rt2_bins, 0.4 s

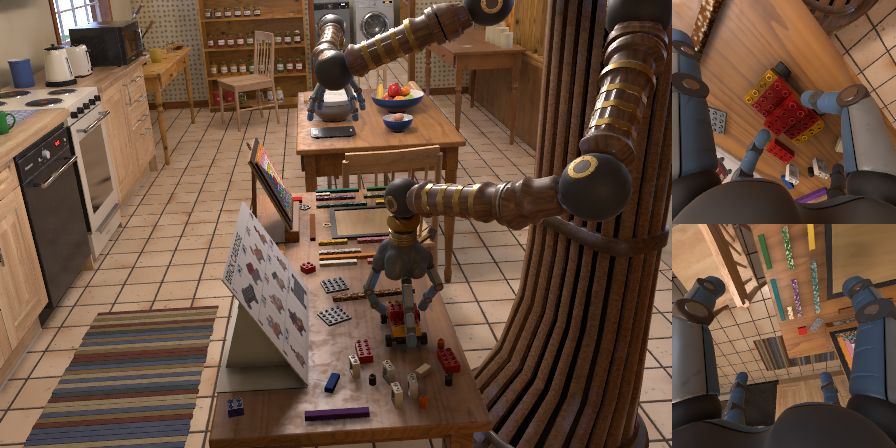R 259 -852 1074, 0 0 -100, 98 18 0, 195, tips 0 -110 179, 109 0 179, 0 109 179, -109 0 179. L 514 66 835, -5 -12 -99, -93 37 1, 72, tips 0 46 179, 138 0 165, 0 -45 179, -141 0 162. Base. Camera 1150 1199 1598, -36 -85 -39, -91 41 -4

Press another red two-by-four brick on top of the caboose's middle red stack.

0 128 128 128 128 128 128 0 128 128 128 128 128 128 128 128 128 128 128 128 125 135 151 129 126 107 155 128 130 128 131 128 125 128 126 128 128 128 128 128 128 128
